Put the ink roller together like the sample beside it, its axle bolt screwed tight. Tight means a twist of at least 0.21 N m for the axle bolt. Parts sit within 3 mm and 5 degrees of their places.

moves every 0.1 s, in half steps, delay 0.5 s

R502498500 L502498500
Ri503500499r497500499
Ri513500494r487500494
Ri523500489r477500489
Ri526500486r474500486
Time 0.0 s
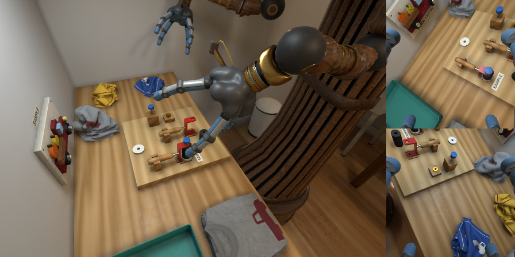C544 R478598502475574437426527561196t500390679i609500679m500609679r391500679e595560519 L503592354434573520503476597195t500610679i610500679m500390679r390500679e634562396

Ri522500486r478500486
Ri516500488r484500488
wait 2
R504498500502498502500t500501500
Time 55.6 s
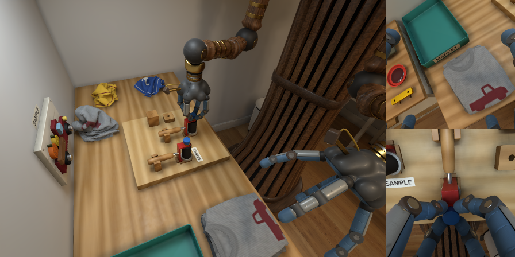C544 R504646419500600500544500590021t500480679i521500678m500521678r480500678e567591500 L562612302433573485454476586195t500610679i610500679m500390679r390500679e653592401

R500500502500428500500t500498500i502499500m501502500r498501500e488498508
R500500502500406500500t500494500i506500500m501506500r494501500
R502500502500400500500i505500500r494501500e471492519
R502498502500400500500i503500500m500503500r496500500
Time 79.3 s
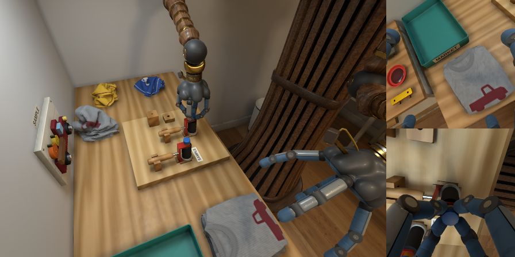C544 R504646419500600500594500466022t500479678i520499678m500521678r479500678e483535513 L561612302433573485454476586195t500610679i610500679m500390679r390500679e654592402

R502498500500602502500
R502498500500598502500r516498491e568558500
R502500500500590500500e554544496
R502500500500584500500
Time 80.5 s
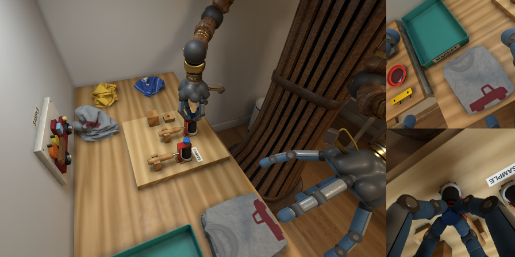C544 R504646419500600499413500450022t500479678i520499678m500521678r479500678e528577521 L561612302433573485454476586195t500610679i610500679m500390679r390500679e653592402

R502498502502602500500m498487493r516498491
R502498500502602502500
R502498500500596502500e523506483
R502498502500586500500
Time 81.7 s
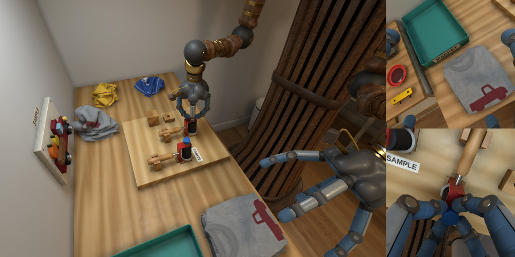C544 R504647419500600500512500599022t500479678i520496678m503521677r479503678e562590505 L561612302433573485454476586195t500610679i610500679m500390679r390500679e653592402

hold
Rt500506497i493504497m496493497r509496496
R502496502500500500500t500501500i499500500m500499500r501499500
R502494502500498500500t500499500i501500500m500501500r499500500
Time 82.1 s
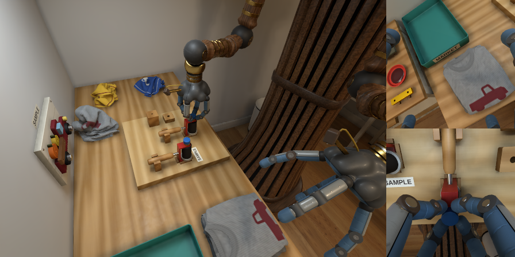C544 R504647419500600500542500591022t500479678i519495677m503520677r479504678e562590504 L561612302433573485454476586195t500610679i610500679m500390679r390500679e653592402

R502490502500496500500t500498500i501500500m500501500r499500500
R502480502500496500500t500498499i502500499m500502499r498500499
R502470502500496500500t500497499i502500499m500502499r498500499
R502462502500492502500t500492500i510502500m499509500r492498500
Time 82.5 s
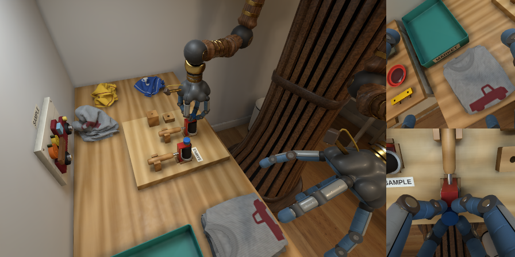C544 R504647419500600500542500591022t500479678i519496678m503521678r478504678e562590504 L561612302433573485454476586195t500610679i610500679m500390679r390500679e653592402

R504454502500486502500t500487501i516503501m498515501r486497501
R506444502498480504500t500483501i520504501m497519501r481497501
R508434504498474508500t500486501i516503501m498515501r485498501
R510432506495472514500m499510501
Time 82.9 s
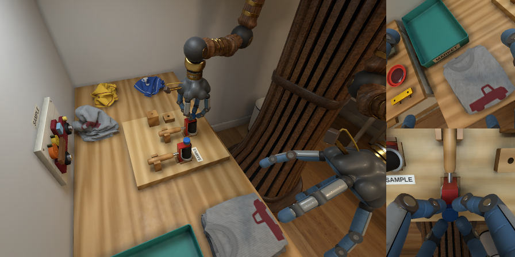C544 R504643419500600500539500592026t500476678i521495678m503522677r476504678e562590504 L561612302433573485454476586195t500610679i610500679m500390679r390500679e653592402

R512434508495474516500r496499500
R514442509495476516500
R514452507497480516500
R510466506498486512500
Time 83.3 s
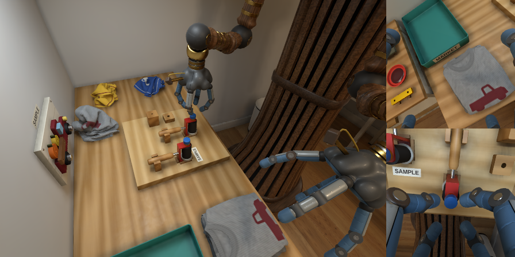C544 R504632419497600498527502596057t500461679i538499678m501538678r462501678e561590504 L561612302433573485454476586195t500610679i610500679m500390679r390500679e653592402

R508478502498490506500
R504488502500494504500
hold
hold
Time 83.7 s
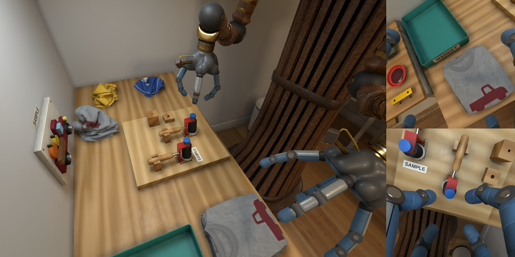C544 R506618420485599493507508599069t500456679i544500679m501544679r456500679e555588513 L561612302433573485454476586195t500610679i610500679m500390679r390500679e653592402

hold
hold
hold
hold
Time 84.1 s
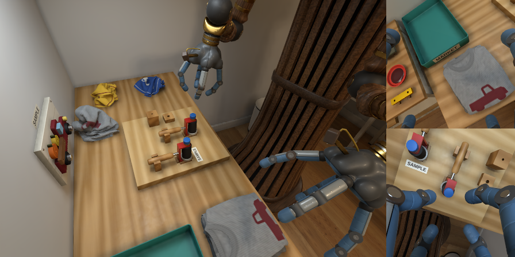C544 R507614420480598491499509600069t500456679i544500679m501544679r455500679e551586517 L561612302433573485454476586195t500610679i610500679m500390679r390500679e653592402

hold
hold
hold
hold
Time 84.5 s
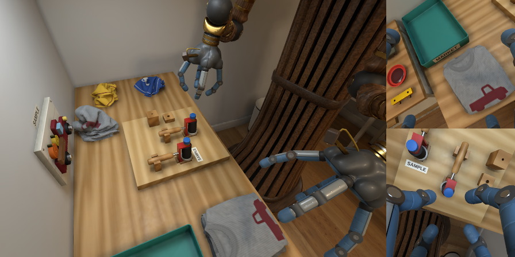C544 R507614420480598492500509600069t500456679i544500679m501544679r455500679e551586517 L561612302433573485454476586195t500610679i610500679m500390679r390500679e653592402

hold
hold
hold
hold
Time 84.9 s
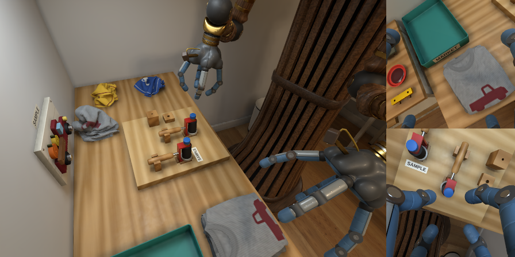C544 R507614420480598492500509600069t500456679i544500679m501544679r455500679e551586517 L561612302433573485454476586195t500610679i610500679m500390679r390500679e653592402

done
